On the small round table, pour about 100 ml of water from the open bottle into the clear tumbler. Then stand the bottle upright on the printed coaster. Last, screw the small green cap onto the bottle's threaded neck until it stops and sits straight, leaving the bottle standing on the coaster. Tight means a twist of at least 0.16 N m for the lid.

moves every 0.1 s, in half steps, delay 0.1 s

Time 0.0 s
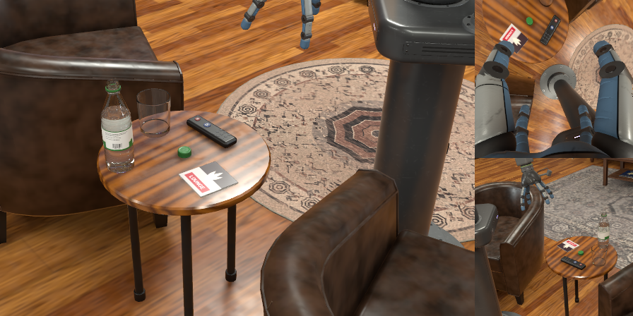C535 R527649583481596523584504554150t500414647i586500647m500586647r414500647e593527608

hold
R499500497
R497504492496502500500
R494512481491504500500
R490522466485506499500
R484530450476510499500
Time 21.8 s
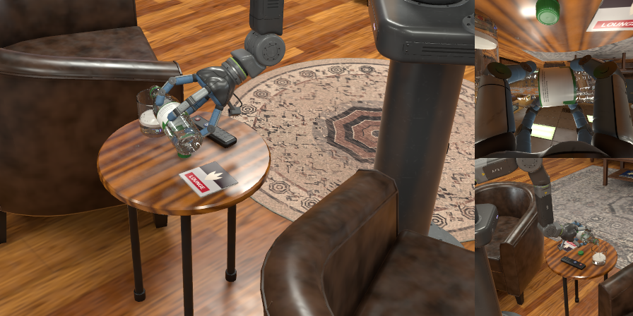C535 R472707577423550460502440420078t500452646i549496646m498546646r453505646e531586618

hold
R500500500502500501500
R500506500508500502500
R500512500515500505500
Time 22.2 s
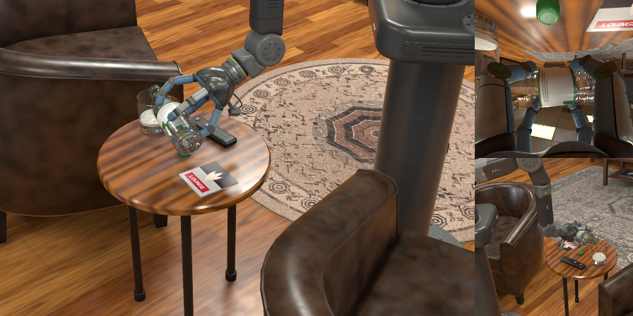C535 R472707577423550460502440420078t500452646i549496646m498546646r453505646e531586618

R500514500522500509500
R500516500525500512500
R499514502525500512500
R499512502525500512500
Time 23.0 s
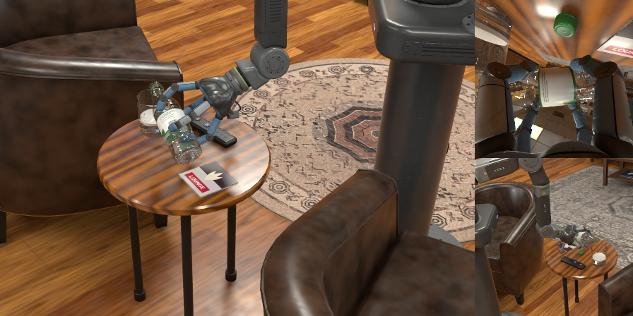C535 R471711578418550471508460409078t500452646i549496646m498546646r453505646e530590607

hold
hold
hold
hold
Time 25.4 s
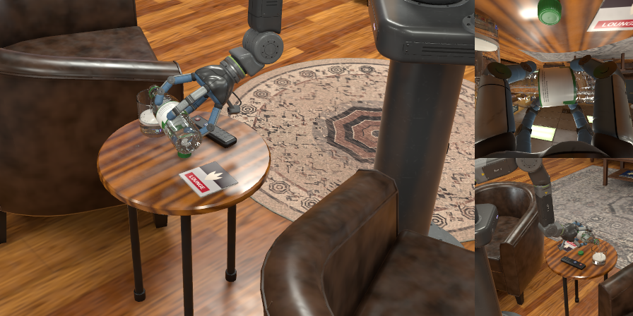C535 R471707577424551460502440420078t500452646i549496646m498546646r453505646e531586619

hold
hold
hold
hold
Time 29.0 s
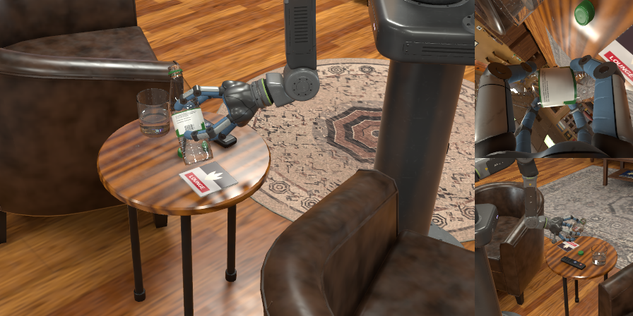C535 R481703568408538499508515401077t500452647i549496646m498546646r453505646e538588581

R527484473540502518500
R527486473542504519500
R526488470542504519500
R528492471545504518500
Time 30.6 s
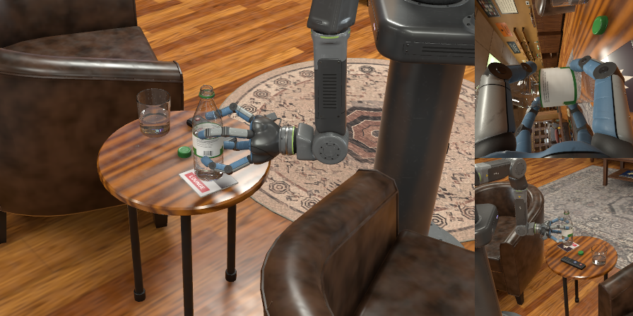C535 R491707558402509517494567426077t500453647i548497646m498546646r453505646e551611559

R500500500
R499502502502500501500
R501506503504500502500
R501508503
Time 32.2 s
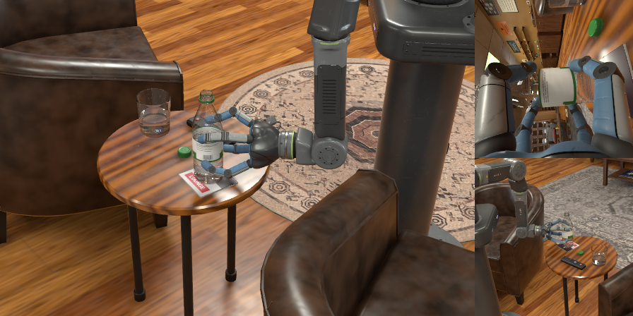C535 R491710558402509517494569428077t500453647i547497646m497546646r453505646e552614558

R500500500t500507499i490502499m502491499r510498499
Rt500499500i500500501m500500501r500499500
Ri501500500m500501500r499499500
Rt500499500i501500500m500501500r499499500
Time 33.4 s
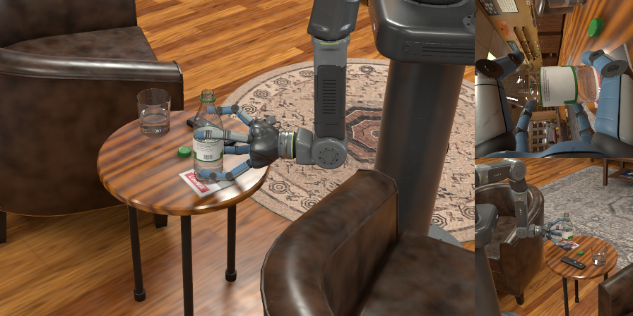C535 R491710558402509517494569428118t500431647i566500647m499566647r434501647e552614558

R503500499
R503498499
R514492498497500492500
R529480494495500482500
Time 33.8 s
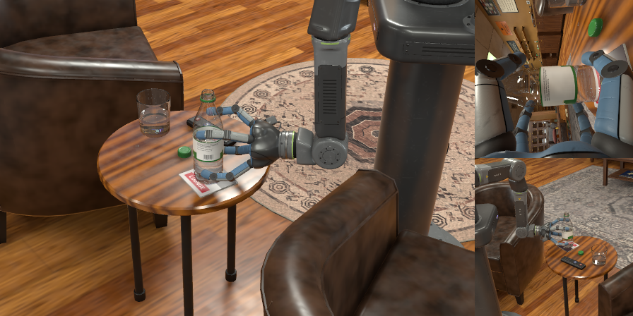C535 R491710558402509517494569428116t500434646i566500647m500566647r434500647e552614558

R544470493494498471500
R555462492496496462500
R549460500504488460500
R535464511514476462500
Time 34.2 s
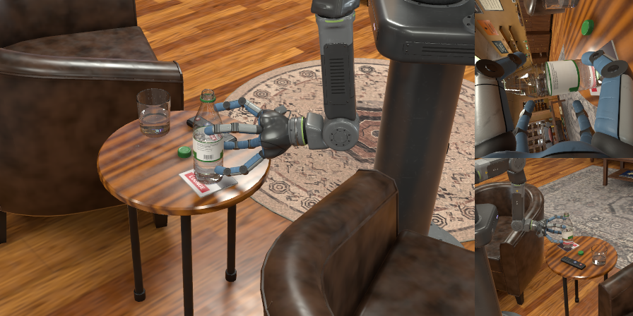C535 R498706557404524515506567426116t500434646i566500647m500566647r434500647e551603559

R518468522523464467500
R505472531528456471500e497414534
R499476533531450473500
R497478534533446474500
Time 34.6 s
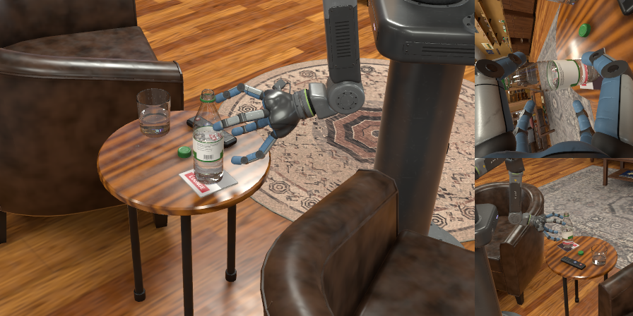C535 R501701559409540501531572438116t500434646i566500647m500566647r434500647e551586563

R498480532533444474500
R499482533532444476500
R500484536532444476500
R500486536533444478500e500438549
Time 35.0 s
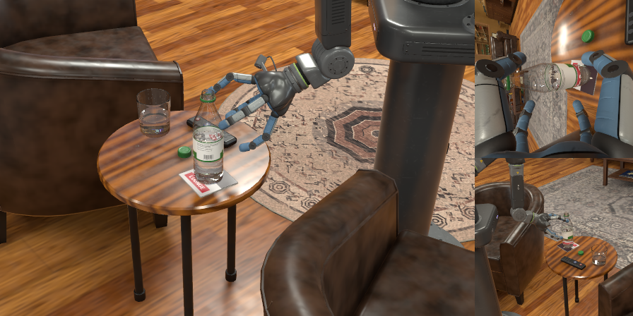C535 R501699564418554483556575465116t500434646i566500647m500566647r434500647e551575568

R494490539534442477500
R491494540535440479500
R485500544536438477500
R481506544537438478500
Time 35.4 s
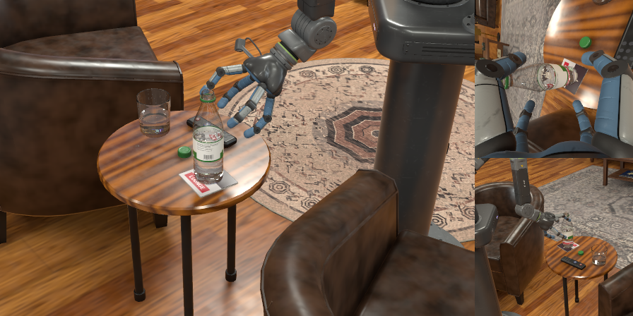C535 R500698569432567470571571499116t500434646i566500647m500566647r434500647e551566576

R470514543537438478500
R463520540538438481500
R456524534538438481500
R453528528537440480500e466506570
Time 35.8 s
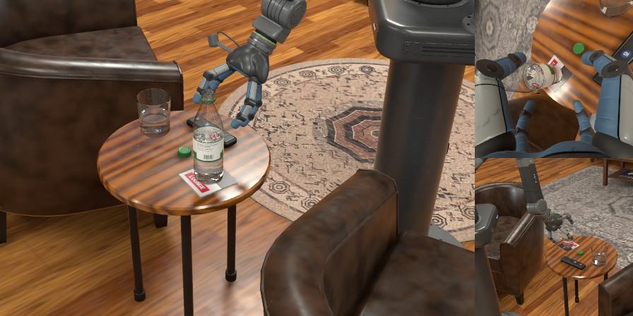C535 R496700575452581466572559537116t500434646i566500647m500566647r434500647e549562585

R455530520534446481500e463512580
R457528515529454485500
R459524511525462490500e474522539
R461524507524464492500e485532490
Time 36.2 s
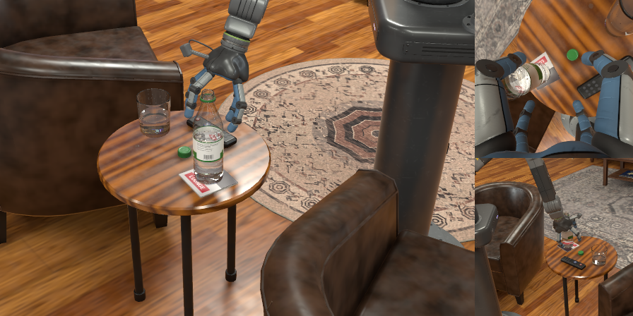C535 R490705578470590470563543565116t500434646i566500647m500566647r434500647e544563596

R458528504528460489500e493548432
R456536503533452483500
R453540506537448480500
R455540509539446479500
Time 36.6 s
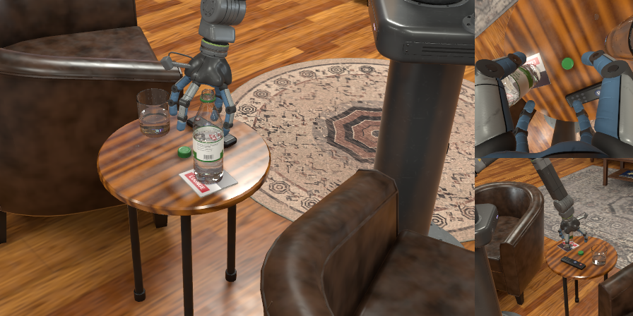C535 R483710579482596477548529583116t500434646i566500647m500566647r434500647e542570590

R461538512539448479500
R466534510536452482500
R474524507527464486500
R484516505518476491500
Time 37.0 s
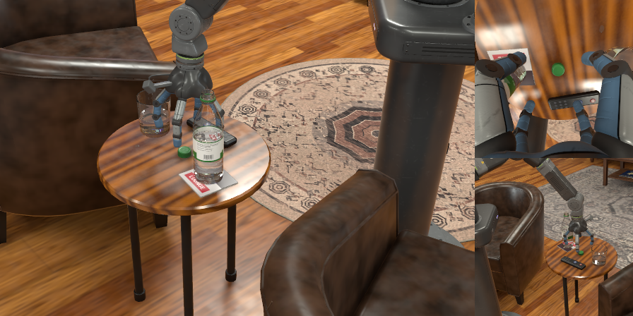C535 R477716581497600494524507597116t500434646i566500647m500566647r434500647e542585576

R492508503
hold
hold
hold
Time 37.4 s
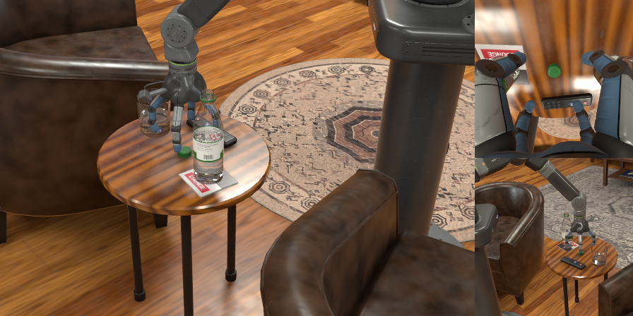C535 R476718582500600500517500599116t500434646i566500647m500566647r434500647e542591573

hold
R500502500t500506500i495500500m500495500r505500500
R500504500t500511500i489500500m500489500r511500500
R500510500t500511500i488500500m500489500r512500500
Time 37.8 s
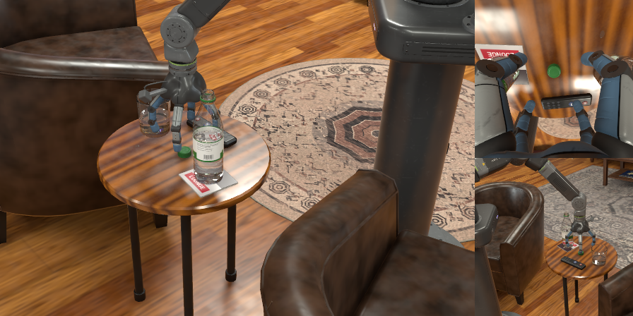C535 R476718582500600500517500599110t500437647i564500647m500563647r436500647e542591573

R500518500t500507500i488500500m500489500r512500500
R500524500t500504500i488500500m500488500r512500500
R499530502t500504500i488500500m500488500r512500500
R497530501t500506500i488500500m500488500r512500500
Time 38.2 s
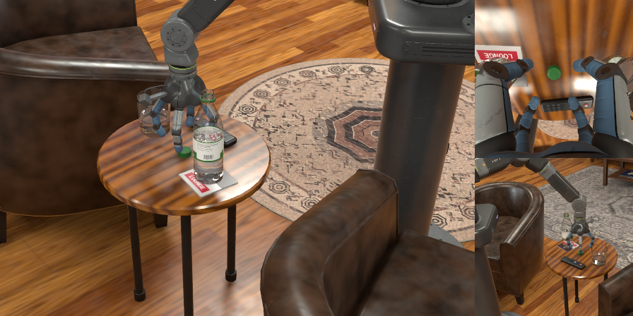C535 R476721582500600500517500599086t500447647i549500647m500549647r451500647e541593573

R497532501t500511500i488500500m500488500r512500500
R500532500t500512500i488500500m500487500r512500500
R500532500t500512500i494500500m500494500r505500500
R500530500t500512500i494500500m500494500r506500500
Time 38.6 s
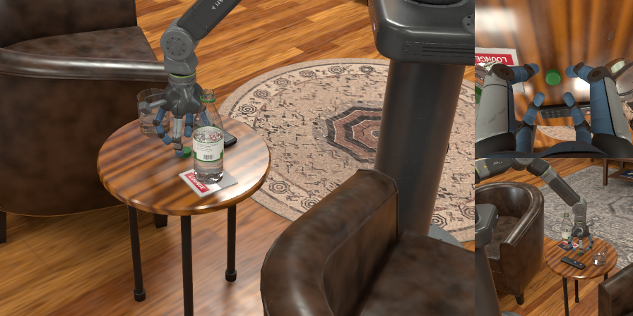C535 R476726582500600500517500599059t500459647i535500647m500534647r465500647e540597574

R500526500t500503499i493500498m500493498r507500498
R498520499t500501500i498500500m500497500r502500500
R500514500t500501500i499500500m500499500r501500500
Rt500507499i492500498m500493498r507500498
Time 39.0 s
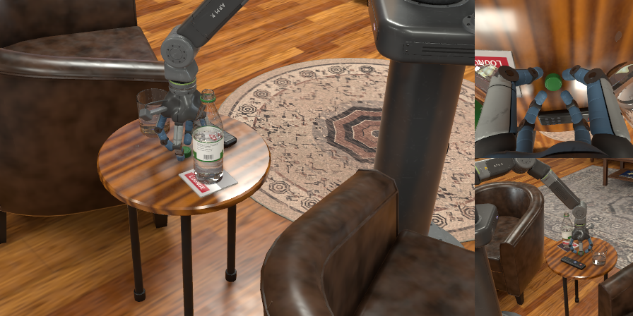C535 R476730582500600500517500599048t500466646i530500646m500529646r470500646e539601575

Rt500501500i501500500m500501500r499500500
Rt500501499i498500499m500498499r502500499
Rt500500501i504500501m500504501r496500501
hold
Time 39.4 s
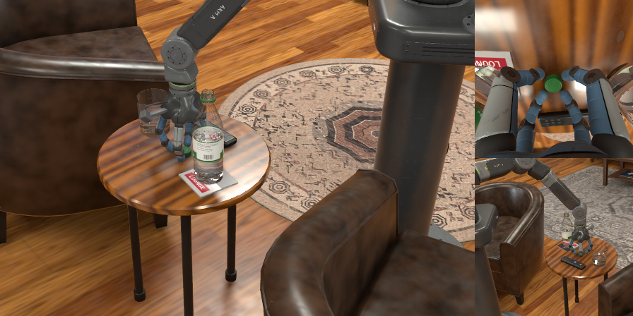C535 R476730582500600500517500599042t500469646i528500646m500527646r472500645e539602575

hold
hold
R500502500
R500504500
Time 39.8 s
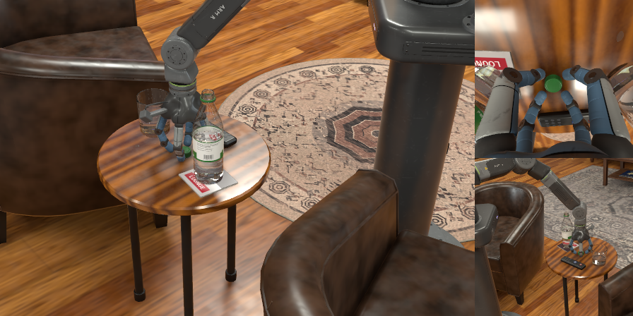C535 R476730582500600500517500599044t500470647i530500646m500530646r470500646e539602575

R500508500
R500510500501500498500
R500510500
R500500500500500500500
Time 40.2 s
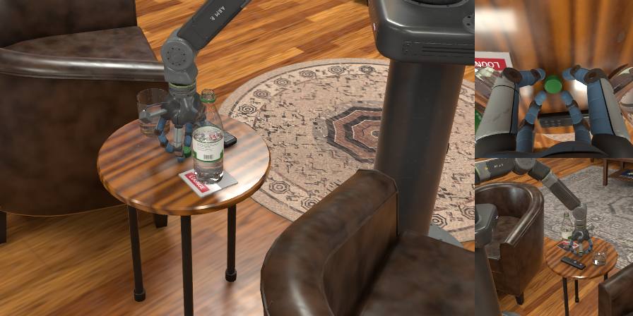C535 R476731582500600500517500599044t500470647i530500646m500530646r470500646e539602575

hold
Rt500499500
hold
hold
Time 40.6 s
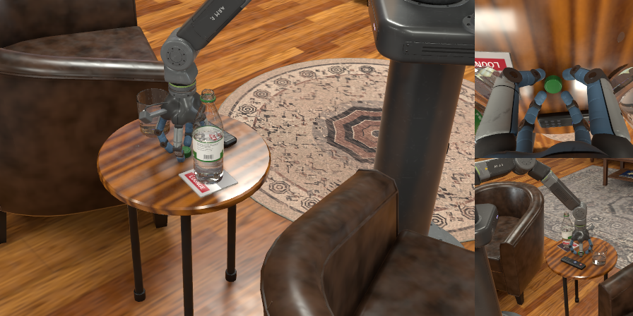C535 R476731582500600500517500599044t500470647i530500646m500530646r469500646e539602575

hold
Rt500505500i496500500m500496500r504500500
hold
Rt500505500i496500500m500496500r504500500
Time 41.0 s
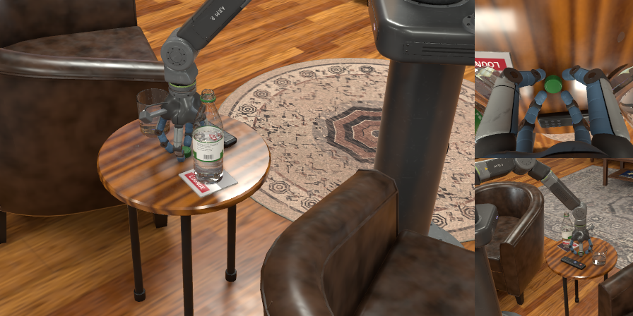C535 R476731582500600500517500599041t500472647i528500646m500529646r471500646e539602575

Rt500505500i496500500m500496500r504500500
R500498500t500505500i496500500m500496500r504500500
Rt500505500i495500500m500496500r504500500
Rt500505500i495500500m500496500r504500500
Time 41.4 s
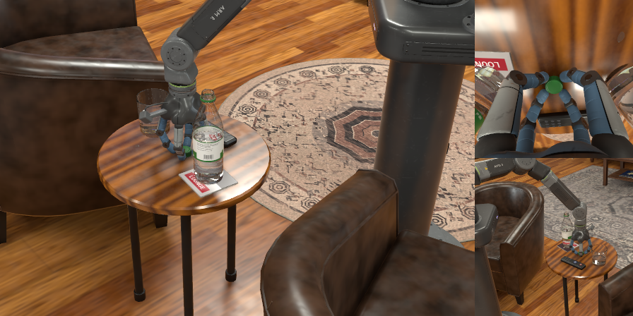C535 R476731582500600500517500599030t500478647i524500646m500524646r476500646e539602575

R500500500t500500499i495500500m501500500r504500500
Rt500503498i497500498m500496498r504500498
Rt500508496i489500495m500488495r511500495
Rt500514494i482500491m500480491r518500491
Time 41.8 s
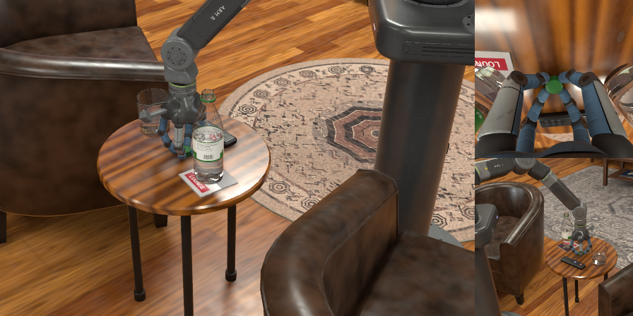C535 R476730582500600500517500599028t500479646i521500647m500524647r477500646e539602575

Rt500514493i480500490m500479490r519500490
hold
Rt500513494i482500491
hold
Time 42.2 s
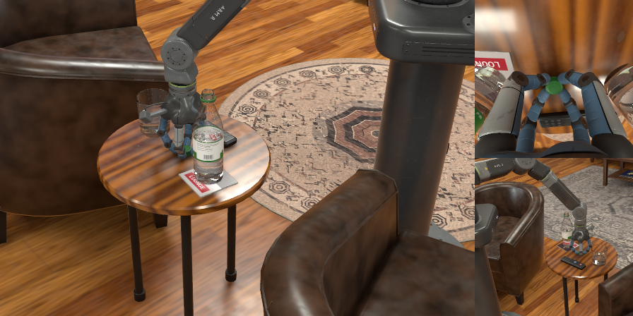C535 R476731582500600500517500599025t500481646i520500646m500523646r478500646e539602575

Rm499480490
hold
hold
hold
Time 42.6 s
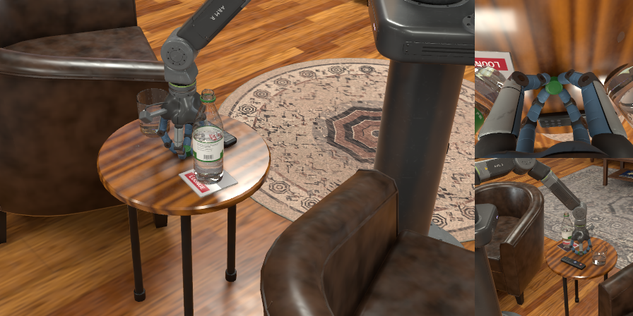C535 R476731582500600500517500599025t500481646i520500646m500522646r478500646e539602575

hold
R500496500
R500490500
R500472500
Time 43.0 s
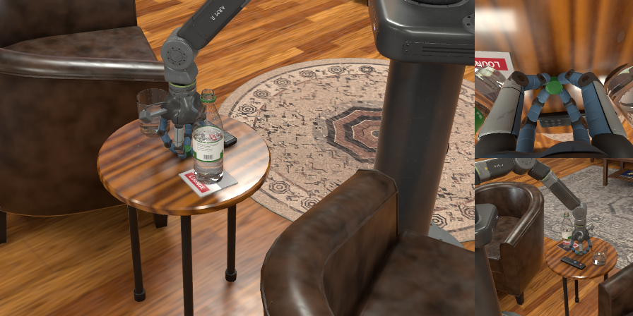C535 R476730582500600500517500599025t500481646i520500646m500522646r478500646e539602575

R499452497
R497430492503492499500
R498414486503482499500
R495402473503470499500
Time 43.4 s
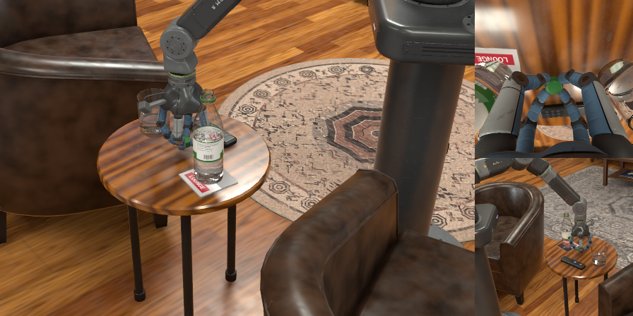C535 R475723581500600500515500599025t500481646i520500646m500522646r478500646e540597574

R494396468503458499500
R492394462503450499500
R489394463501446498500
R492394462501442498500
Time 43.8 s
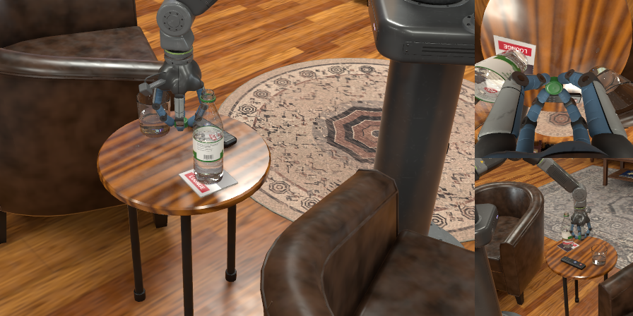C535 R474706576500600501493499600025t500481646i520500646m500522646r478500646e544586572

R495392464499440497500
R503390466499438497500e532440494
R512388466498436495500i482499490m498480490r518502491e537438494
R526392461497436496500e546436487
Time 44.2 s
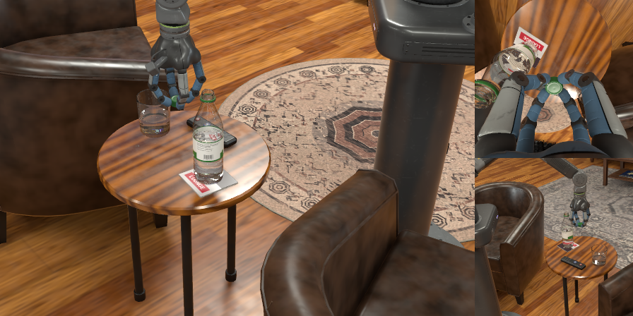C535 R474689571500600501461499592025t500481646i520500646m500522646r478500646e548576571

R539400461499438497500e554434484
R557420457498440499500e562434482
R567442455500444500500
R569470456500452500500
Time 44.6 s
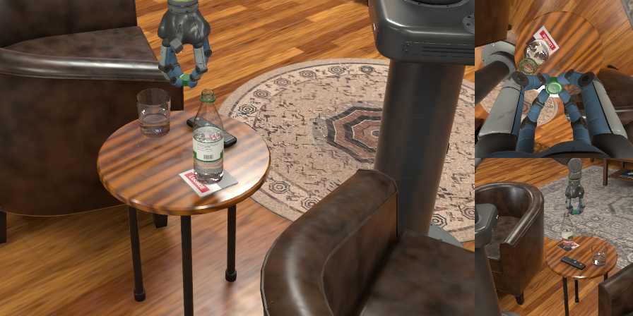C535 R480674564501600500433501574025t500481646i519500645m500522646r478501646e556566569

R561492461502462501500
R545512473500476500500
R529522483500486500500i483501491r519500491
R512522493
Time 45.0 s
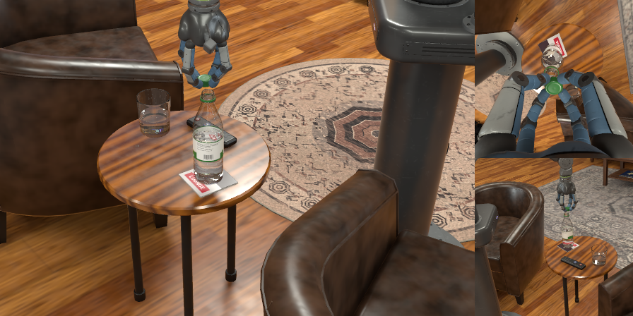C535 R489673559500600501419500559025t500481646i519500645m500522646r478501646e564559567

R506516496
hold
hold
R500502500
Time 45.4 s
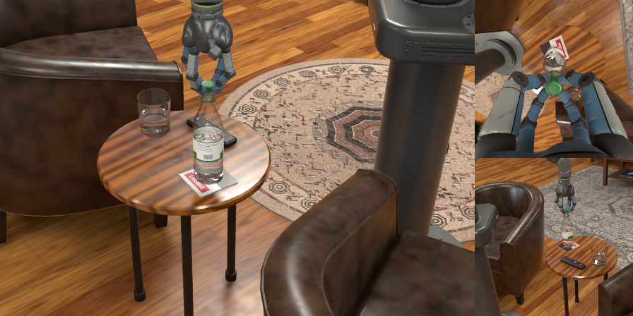C535 R490675558501600501418500558025t500481646i519501645m499522646r478500646e564560567

hold
hold
hold
Ri483499491r520502490
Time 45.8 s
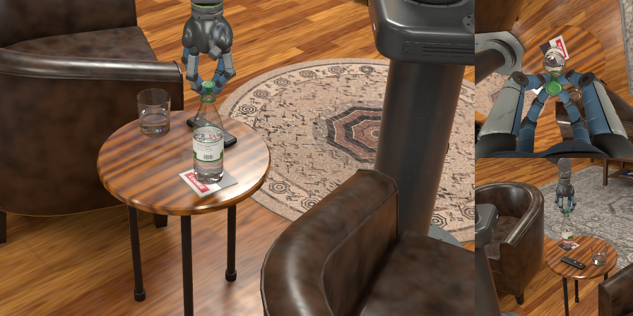C535 R490676558501600501418500558025t500481646i519501645m499522646r478500646e564560567

R498504499
R498506499
R498510499
R498510499500496500500
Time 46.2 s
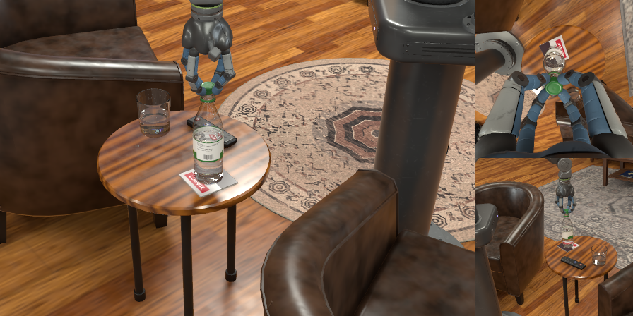C535 R490676558501600501418500558025t500481646i519500645m499522646r478500646e564560567

R500512500500488500500
R500512500500480500500
R500512500500470500500
R500512500500464500500
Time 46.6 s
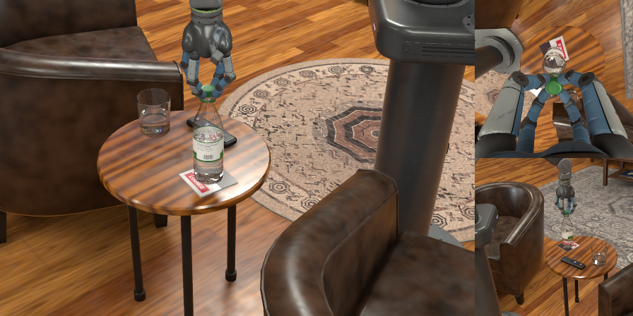C535 R490678558501600501415500552025t500481646i519500645m499522646r478500646e563561567

R500510500500462500500
R500510500500460500500
R500508500500460500500i484499492m501481491
R500506500500462500500
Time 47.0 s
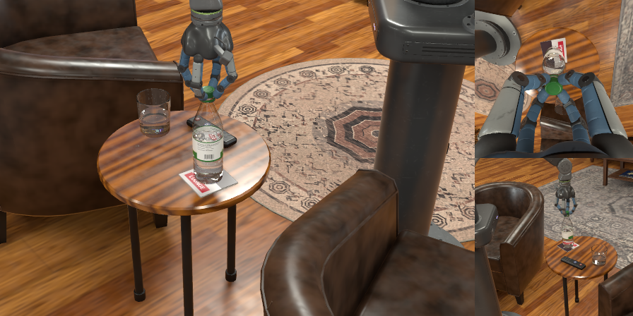C535 R490679558500600501406500534025t500481646i519501645m498522646r478499646e562560568

R502504501500470500500
R503504499500478500500t499513494i484497492m502481491r520504490
hold
hold
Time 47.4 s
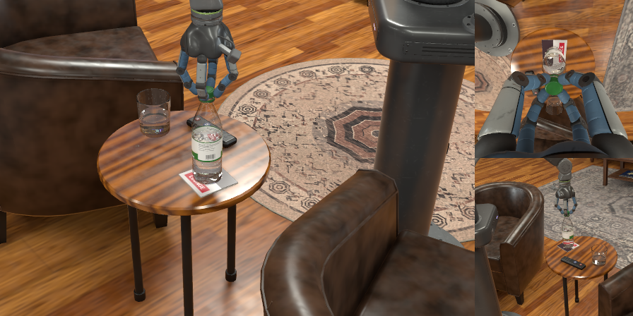C535 R490679558500600501402500518025t500481646i519501645m498522646r478500646e561560569

hold
hold
hold
R502506501500506500500
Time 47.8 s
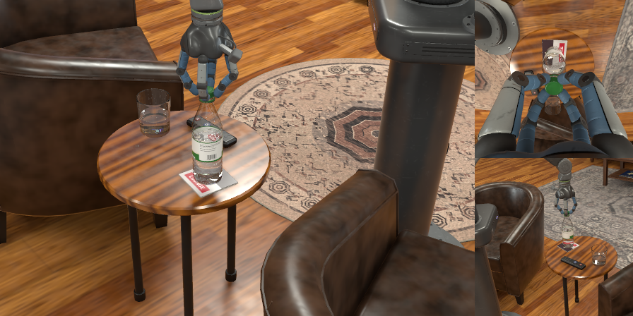C535 R490679558500600501401500517025t500481646i519500645m499522646r478501646e561560570

R502510501500532500500
R502516501500564500500
R502518501501588498500
R502520501501602498500t499513494i483501492m499481491r519499491
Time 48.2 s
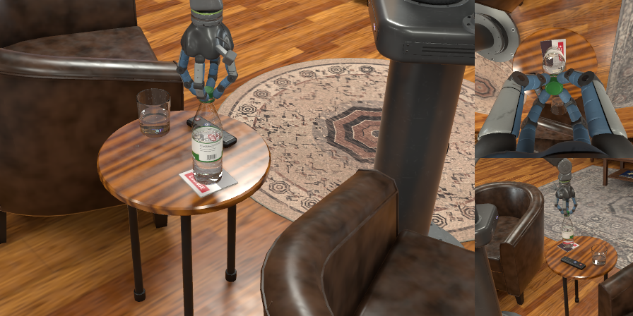C535 R490679558500600500406500535025t500481646i520498645m501522646r479503645e562560569

R502520501500606500500
R504518502500608500500i482503491r518497492
R504520502500608500500
R504520502501608498500
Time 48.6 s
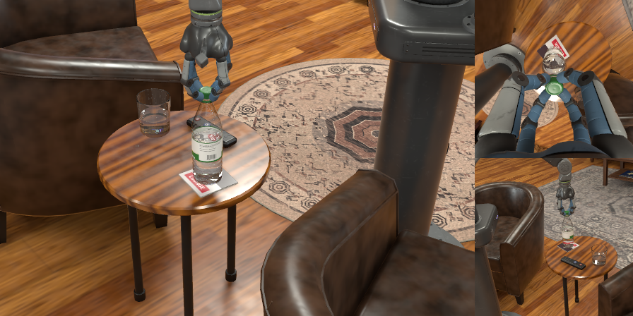C535 R490679558500600500439500579025t500481646i520498645m501522645r479502645e563562565

R504520502501608498500
R504520502503608499500
R504520502503608499500
R504522500503608499500
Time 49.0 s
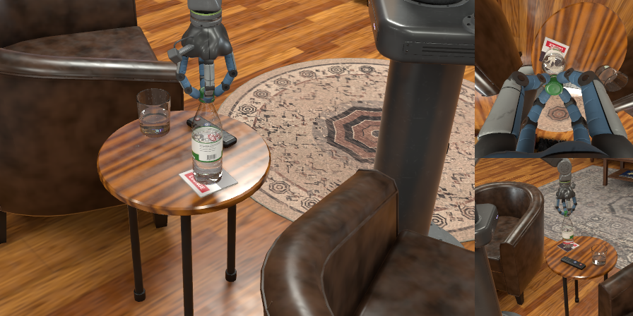C535 R489679558500600500492500600025t500481646i520498645m501522645r479502645e565565561

R504520500501608498500
R506520501500608500500
R505520503500608500500
R506520501501608498500
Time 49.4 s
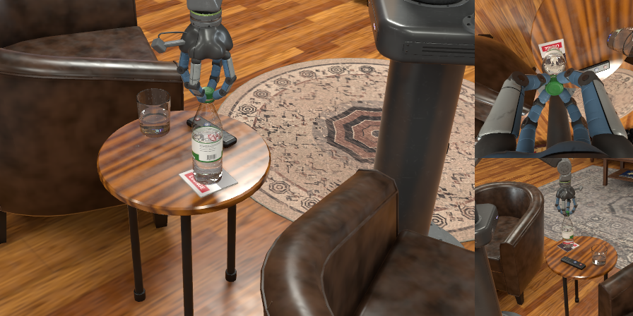C535 R489679558500600500548500588025t500481646i520498645m501522645r479502645e567568557

R506522501501608498500
R506522501501608498500
R506520501501608498500
R506522501501610498500
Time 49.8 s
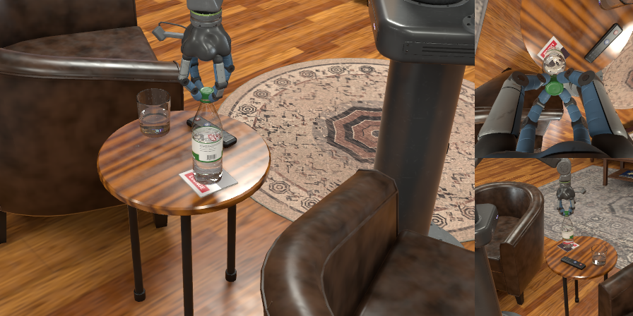C535 R489679558499600500588500548025t500481646i520498645m501522645r479502645e569571554

R506522501501610498500
R504522500501608498500
R507520499501608498500
R507520499501608498500
